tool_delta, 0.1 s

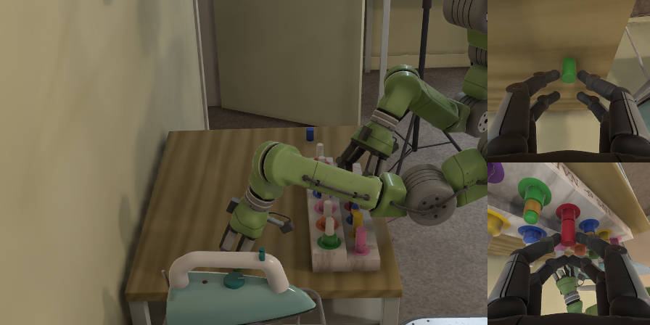R 194 854 1292, -49 78 -39, 63 0 -78, 16, tips 18 -16 147, 18 16 147, -18 6 143, -18 -8 143. L -79 906 1132, -42 90 7, -16 0 -99, 24, tips 19 20 147, 18 -21 147, -18 -21 146, -18 21 147. Base. Camera 946, -3 52 86, 100 5 0

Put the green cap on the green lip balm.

R500500500500500500502t500499500i500501500m500502500r500498500 L501500501500500500491t500494500i500505500m500505500r500494500 B500500500
